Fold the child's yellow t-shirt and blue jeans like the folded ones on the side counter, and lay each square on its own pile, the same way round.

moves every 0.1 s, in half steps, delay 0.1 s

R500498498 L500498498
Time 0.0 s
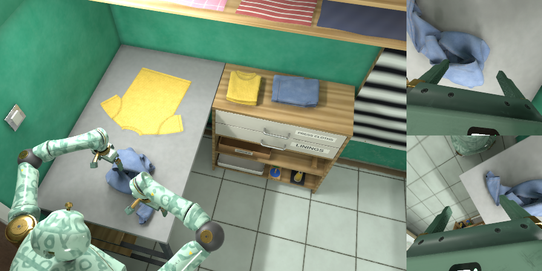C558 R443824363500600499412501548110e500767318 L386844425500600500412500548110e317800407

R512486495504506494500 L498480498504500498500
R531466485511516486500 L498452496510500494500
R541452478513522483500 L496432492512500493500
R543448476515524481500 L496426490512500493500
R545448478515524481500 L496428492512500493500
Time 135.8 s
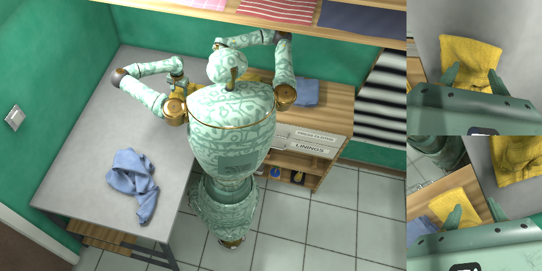C558 R519841551500600500408500540059e590776553 L461861541500600500408500540066e401789506

R502498498
R500498498500500500500
hold
L502500500
L500510498
L500522496
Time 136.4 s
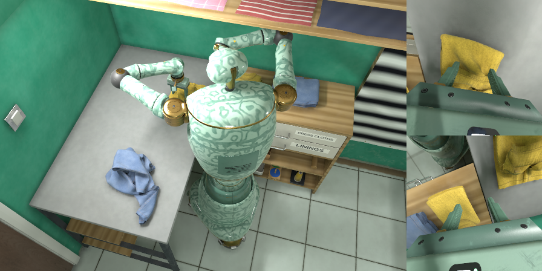C558 R519840550500600500407500538059e591776553 L461862540500600500407500537066e401790506

L498526496
L500526498
L500524498
L500526496
L498526496
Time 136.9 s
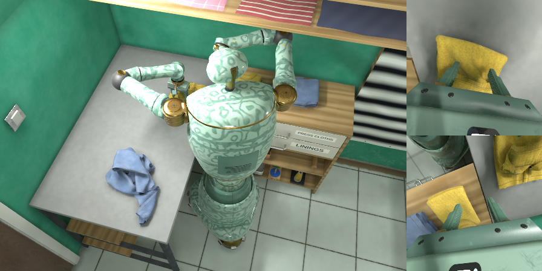C558 R519840550500600500408500538059e591776553 L461869540500600499407500537066e401794506

L500524498
L504514508
L509504520
L513498525
L511498527
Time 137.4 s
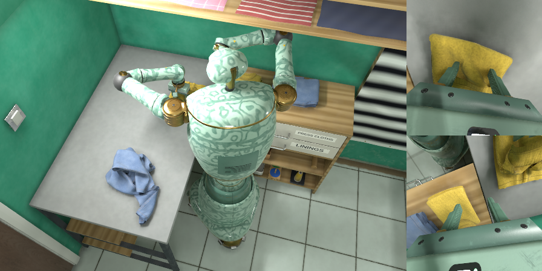C558 R519840550500600500408500538059e591776553 L462874542500600499407500538066e403796509

L511498525
L511500525
L511500525
L511500525
L511498525
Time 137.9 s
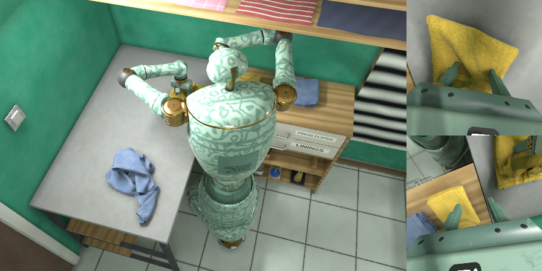C558 R519840550500600500408500538059e591776553 L465874549500600499407500538066e407797514

L511498525
L511500527
L511500527
L513498525
L511498525
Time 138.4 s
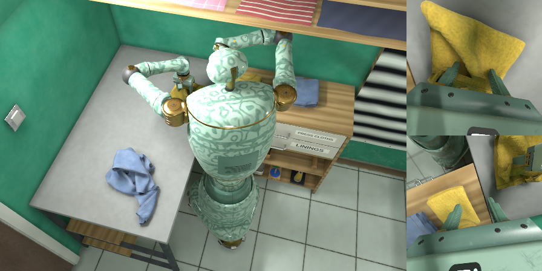C558 R519840550500600500408500538059e591776553 L468874557500600499407500537066e412797519

L511500525
L511500525
L511500525
L511500525
L511500525
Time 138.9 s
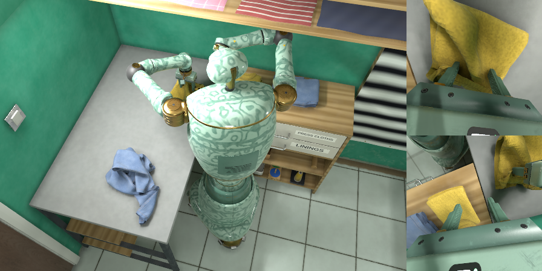C558 R519840550500600500408500538059e591776553 L471874563500600499407500538066e416798523

L509500522
L509500522
L511502523
L511502523
L509500522
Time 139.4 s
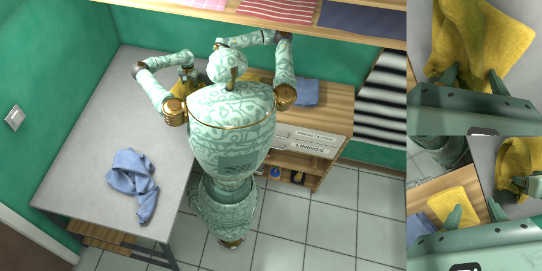C558 R519840550500600500408500538059e591776553 L473874570500600499407500537066e421799526

L509500524
L511502525
L511502523
L511502523
L511502523
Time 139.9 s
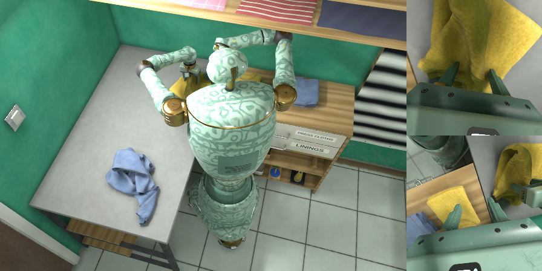C558 R519840550500600500408500538059e591776553 L476875576500600499407500537066e427800529

L509502522
L509502524
L509496520
L502474500
L495450478
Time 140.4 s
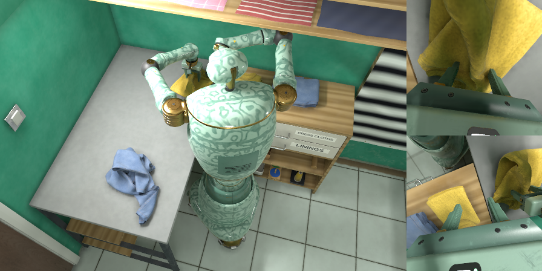C558 R519841550500600500408500538059e591776553 L478874582500600499407500538066e430800531

L491438470
L490438465
L488446453
L489454439
L487456433
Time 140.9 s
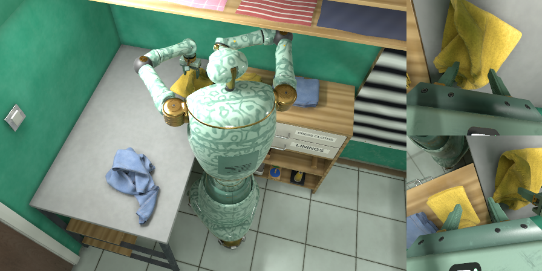C558 R519841550500600500408500538059e591776553 L476859572500600500407500538066e421789526

L487458433
L487460433
L487458433
L487458433
L489458433
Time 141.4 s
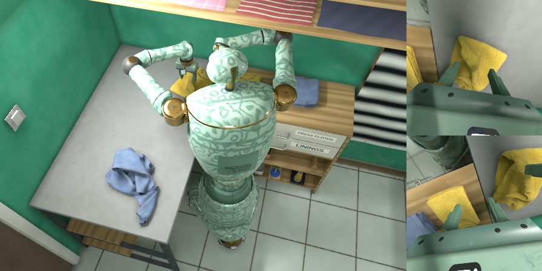C558 R519840550500600500408500538059e591776553 L473848555500600501407500538066e411781516

L489458431
L489462437
L492476460
hold
hold
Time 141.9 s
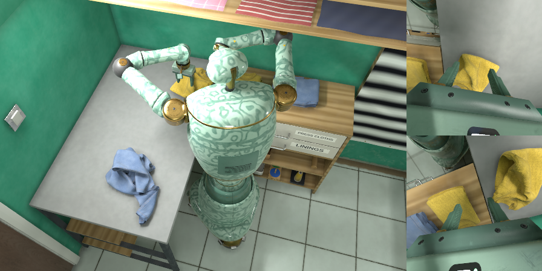C558 R519840550500600500408500538059e591776553 L470839541500600500407500538066e406776509

hold
R498502504500494500500 L499498512500514500497
R494506508500490500500 L497498526500528500500
R491510512500488500500 L496500534500532500500
R491510512500488500497 L496502534500532500500
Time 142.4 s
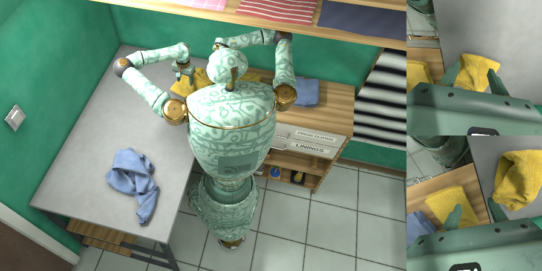C558 R518842552500600500406500533059e589776553 L470839545500600499413500549063e407778511

R494508510500488500500 L497500532500532500500
R494508510500488500500 L499500532500532500496
R492508510500490500500 L499500532502532500500
R492508510502490500500 L497502532502532500500
R492508510502488500500 L497500532502532500500
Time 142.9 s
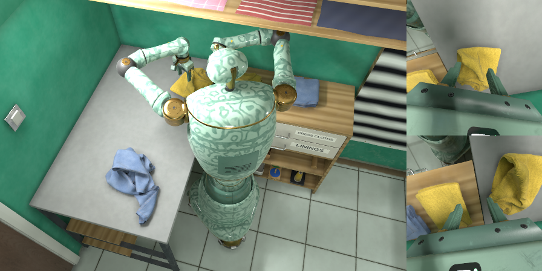C558 R516844555500600500403500523056e587777554 L469840554500600499432500574059e409781515

R492508510500488500500 L497500532500532500497
R494508510500490500497 L497500532500530500500
R494508510500488500500 L497500532502530500500
R492508510500488500500 L497500532502532500500
R492508510500488500500 L499500532502532500497
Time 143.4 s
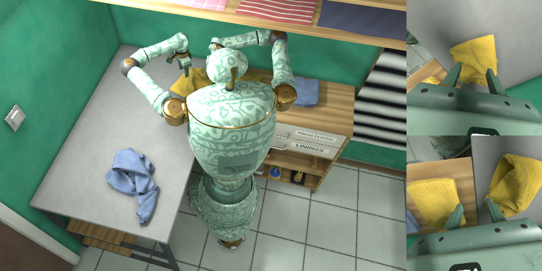C558 R514847558500600500401500512053e584779554 L468840563500600500457500590056e412785518

R492508510500488500500 L499500532502532500500
R492506510500490500500 L497500532500532500500
R494508510500490500497 L497500532500532500500
R494508510502488500500 L496500534502532500497
R492508510502488500500 L499500532502532500500
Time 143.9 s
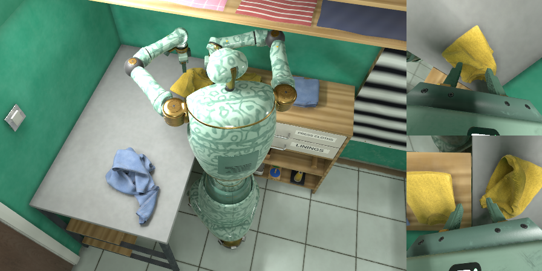C558 R511849561500600500400500501050e582780554 L467840572500600499487501599050e416789522

R492508510500490500500 L499502530502532500500
R494510508500490500500 L505510526502532500500
R494510508500488500500 L511516525502532500500
R494510508500490502500 L513518521500534500500
R494510506500490502497 L515518519500534500497
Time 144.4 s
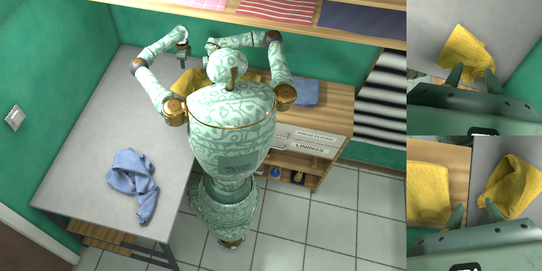C558 R509852563500600500400500490050e579782555 L468843580500600500518500598050e421794526

R496510506500490500497 L515520521502534500500
R496512506500490500500 L515520521502534500500
R494512506502490500500 L515518521502534500500
R494510508502490500500 L515518519502534500500
R494510508500488500500 L513518521502534500500
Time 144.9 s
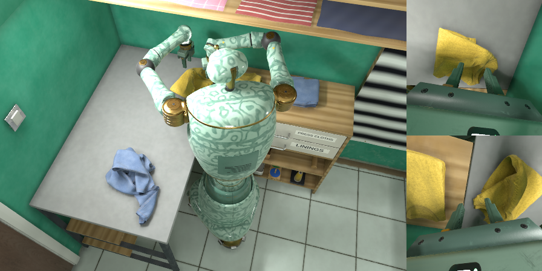C558 R508855565500600500402500481047e577783555 L472849586500600500549500587047e428800530

R494510506500490500500 L515520521500534500500
R494510506500490500500 L515520521500534500500
R494512506500490500500 L515520519502534500500
R494512508500490500500 L515518519502534500500
R494510508500490500497 L513520521500534500497
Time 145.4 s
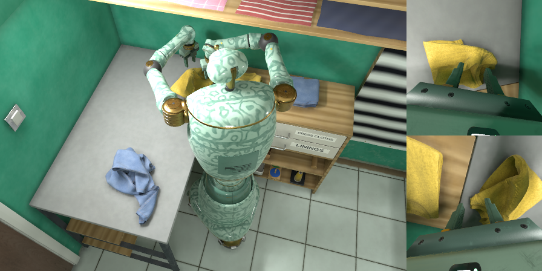C558 R506859568500600500404500471047e574785555 L476854592500600500574500567047e435805533

R496510506500488500500 L515518523500534500500
R496512506502488500500 L515520521502534500500
R494512506502490500500 L515518521502534500500
R492510508500490500500 L515518519502534500500
R494510508500490500500 L515520521502534500500
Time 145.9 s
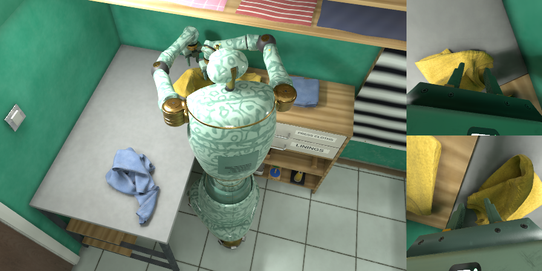C558 R504862570500600500408500461044e572788555 L479860598500600500592500540044e445809535

R496510506500490500500 L513518519502532500500
R498506502 L510510510502520500500
hold
L498498500500500500500
hold
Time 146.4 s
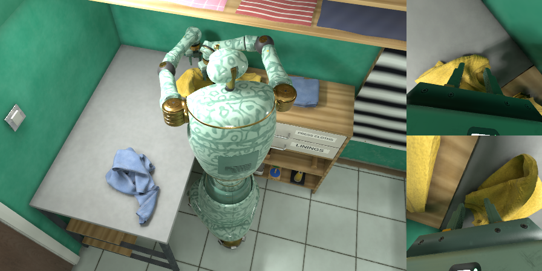C558 R503864571500600500410500456044e571789555 L482863601500600501598500522044e449811536

hold
R498516500 L500516500
R496534498500500500497 L500534500
R496540498 L502540502
R498540498500500500497 L502540502
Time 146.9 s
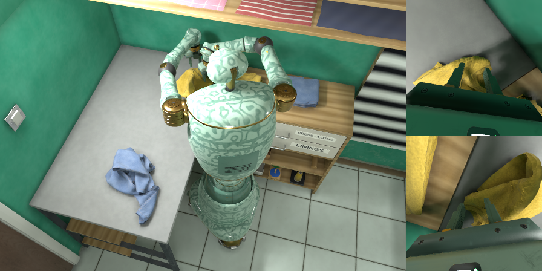C558 R503869571501600500410500456041e569792555 L482868601500600500598500522044e451813536

R498540498 L500540502
R498538498 L500536502
R498522500 L500522500
hold
R500498498
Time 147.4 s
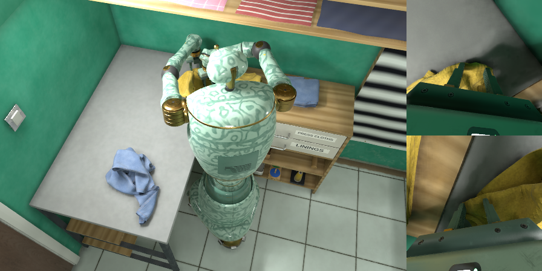C558 R502877571501600500410500456040e568797554 L482877602500600500598500522044e453817535

hold
hold
hold
R500500498 L500500498
R500504498 L500504498
R500506500 L500506500
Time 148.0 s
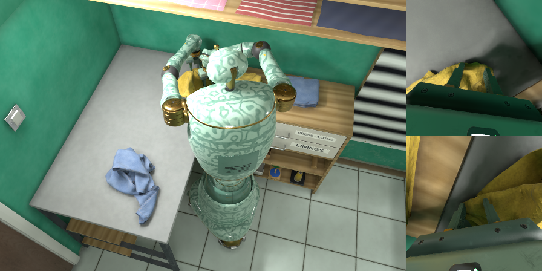C558 R502878570500600500410500456040e568797554 L482877602500600500598500522044e453817535

R500506500 L502506500
R500508498 L502506498
L500506498
R500504498500500500496 L500504500500500498495
R500506500 L500506500
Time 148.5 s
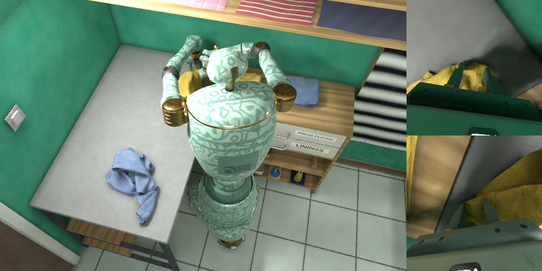C558 R502878570500600500410500456036e568798554 L482878602500600500598500522041e454817535

hold
R502506500
R502506500500500500496 L500506500500500500495
L500508498
R502508500
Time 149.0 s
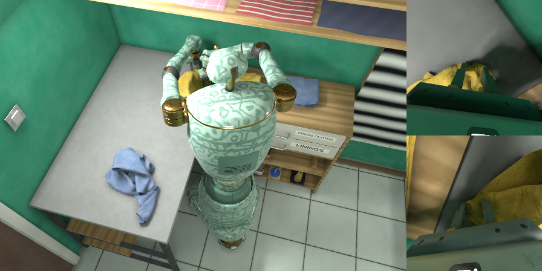C558 R502879570499600500410499456033e568798554 L482878602500600501598500522035e454817535

L500506500
R504506500500500498496 L500506500500500500496
hold
L502508500
R502508500
R502508500500500496496 L502506498500500498494
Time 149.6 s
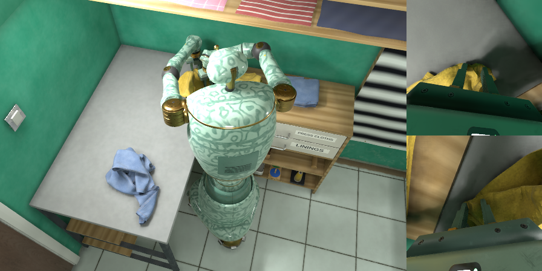C558 R502879570499600500410499456029e568798554 L481878602499600501598501522032e454817535

hold
hold
L502508500
R504508502500502498495 L502508500500500500496
hold
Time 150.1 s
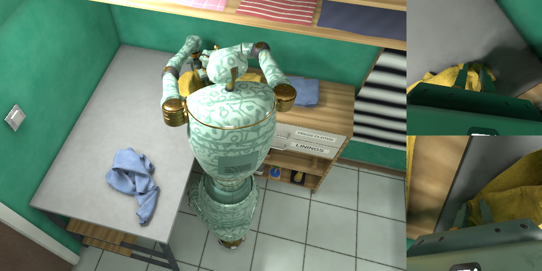C558 R502879570499600500410499456022e568798554 L481878602500600501598500522024e454817535

hold
hold
R504508500502500498496 L502508500500498498494
hold
R504508502500500498500
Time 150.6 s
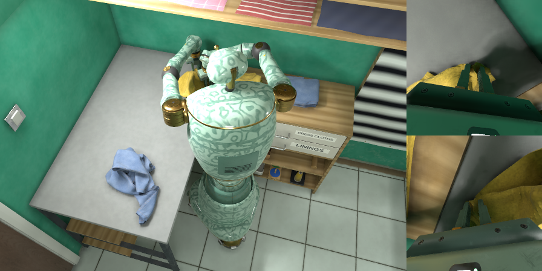C558 R502879570499600500410500456019e568798554 L481878602500600501597500522020e454817535

hold
R504508500500500498495 L502506498500500500495
hold
L502508500
hold
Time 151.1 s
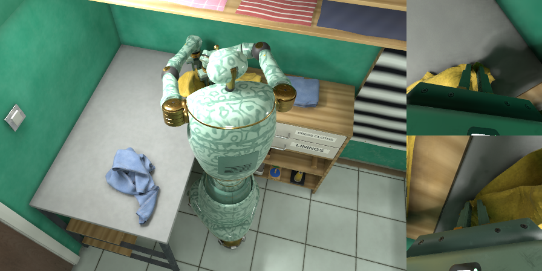C558 R502879570500600500410500456015e568798554 L482878602499600501597500522016e454817535

R504508500500500498496 L502508500498500498494
hold
hold
hold
R500500500500500500500 L500500500500500500500
hold
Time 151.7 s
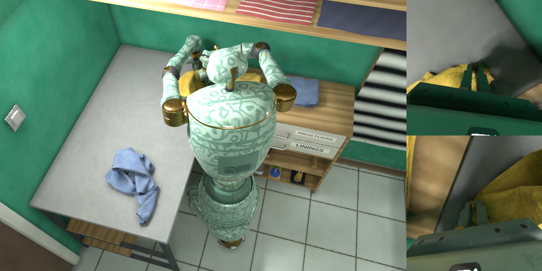C558 R502879570500600501410500456012e568798554 L482878602500600500597500522011e454817535

L500502502500500500504
L500502500
L500502500500500500496
R500502500500500500494 L500502500500500500493
R502502500500500500494 L500502500500500500494
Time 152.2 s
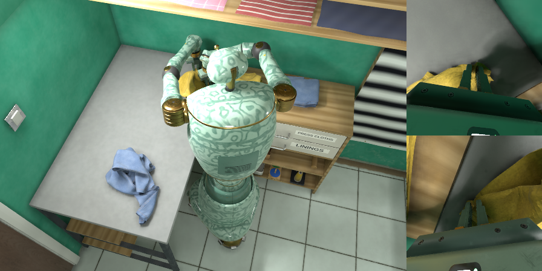C558 R502878570499600501410500456008e568798554 L481878602500600500597500522006e455817535

hold
hold
hold
hold
hold
hold
hold
hold
hold
hold
hold
hold
hold
hold
hold
hold
hold
hold
hold
hold
hold
R500502500
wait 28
R502488498500498500500 L498488496500496500500
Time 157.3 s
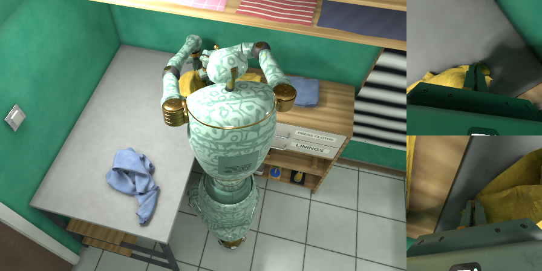C558 R502878570499600501410500456006e568798554 L481878602500600500597500522004e455817535

R502474498500496498500 L494474494500490498500
R502468498 L490466494502488498500
R500468498498496500500 L490464492502488500500
R498474500498492500500 L487472487500486500500
R498480500500490500500 L483480483498482500500
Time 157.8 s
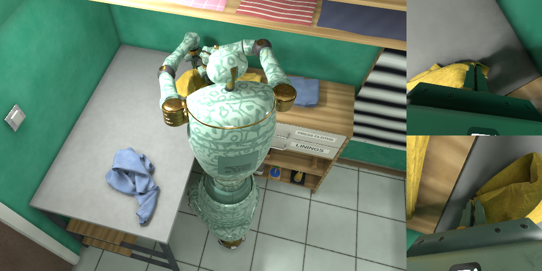C558 R502871571500600500412500452006e569793554 L479870600500600501594499533003e447815534

R496482498500490498500 L481482481498480500500
R496482500500490498500 L481482481500480500500
R496482500500488500500 L483482481500480500500
R496482500500488500500 L483482481498480500500
R496482498500490500500 L483482481498480500500
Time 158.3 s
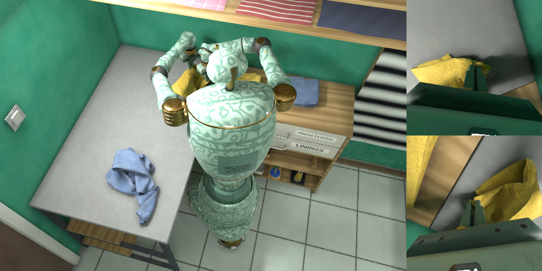C558 R501867571501600500418500443006e568790554 L474866595500600500586500551003e438814532

R494482498500490500500 L481482483500478500500
R496482500500488500500 L481482483500478500500
R496484500500490500500 L483484483500482500500
R498490498500494500500 L491490488498490500500
hold
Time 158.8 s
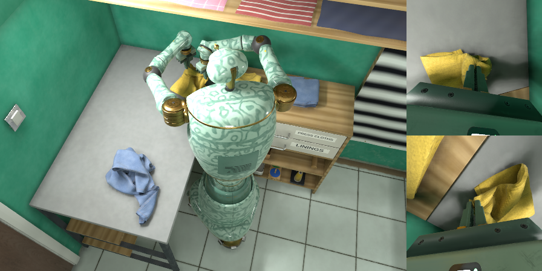C558 R500863571501600500423500436006e567787554 L470862591500600501577499564003e431812530

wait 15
R500498500
hold
hold
hold
hold
R494490492502494502500 L491488488500490500500
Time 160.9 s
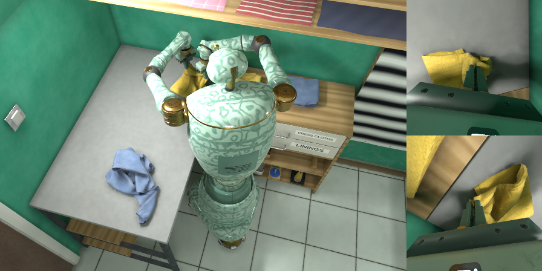C558 R500862571501600500423500436006e567787554 L470862591500600500577500564003e431811530

R491480484502490502500 L481480477500482502500
R489474479500490500500 L475474473500478502500
R489474479500488500500 L475474473500478500500
R489476479500488500500 L477476473500478500500
R489476479500490500500 L477476473500480500500
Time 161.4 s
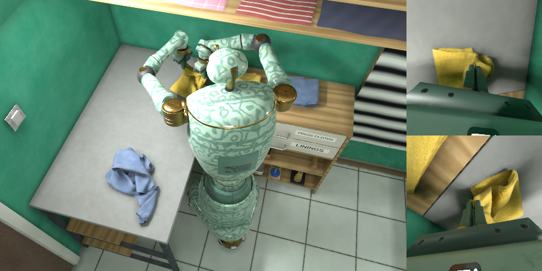C558 R497857567500600501429500429006e566783553 L464856585500600501564500576003e422807526

R489476479500490500500 L477476473498480500500
R489476481500488500500 L477476473498478500500
R489476481500488500500 L477476475500478500500
R489476481500490500500 L477476473500480500500
R489476481500490500500 L477476473498480500500
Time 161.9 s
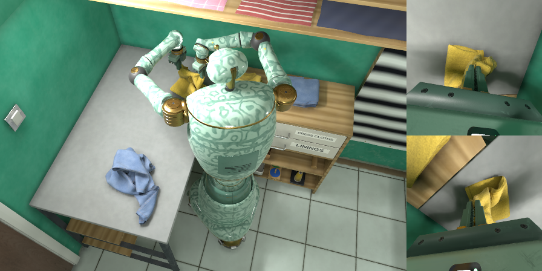C558 R494850561500600501437500422006e564779551 L458849577500600501546499589003e414802520

R489476477500490500500 L477476473498480500500
R487478469498492500500 L479478467500488502500
R486480461 L482480459
R484482457500500500500 L482482457
R484482455 L482482457498500500500
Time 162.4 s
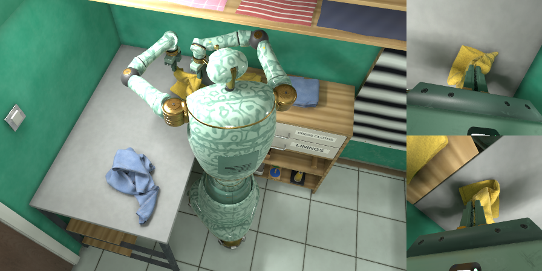C558 R490845554499600500442500419006e561775550 L453844569499600501538499593003e406798513

R484482455 L482482457
R484482457 L482482457
R484482455 L482482457
R484484455 L482484457
R484492459 L484490459
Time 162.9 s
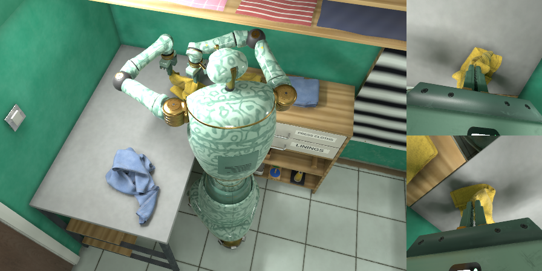C558 R485840543499600500441500419006e556772547 L448840558500600500538500593003e399795504

R486500459 L484498461
R486504461 L484504461
R486504461 L484504461
R486504461 L484504461
R486504461 L486504461
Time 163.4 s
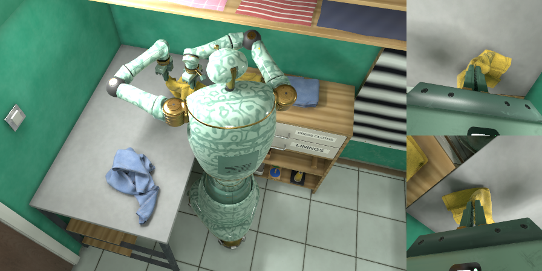C558 R481841532499600500441500419006e551772545 L444840547500600500538500593003e394795495

R486502461 L486504463
R486502461 L484502463
R486504461 L484502461
R488504463 L486504465
R493502478e488508495 L491502480
